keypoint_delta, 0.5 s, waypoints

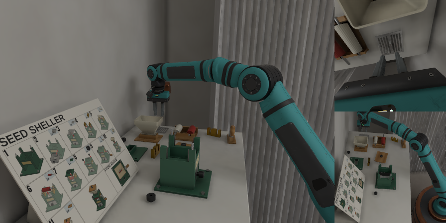R -42 348 1292, 4 99 13, -97 0 25, 27. Camera 446, 0 25 97, 100 -1 0

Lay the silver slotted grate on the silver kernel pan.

R498574504499499501499499501
